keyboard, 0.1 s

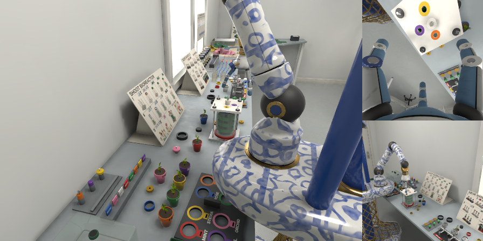R 274 348 955, 0 100 0, -20 0 98, 142, tips 0 -82 147, 71 41 147, -71 41 147. Base. Camera 602, -1 48 88, 100 2 0

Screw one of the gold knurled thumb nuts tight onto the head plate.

> d1 w3 q2 x14 thumb 0 3 0 index -5 -2 0 middle 5 -3 0
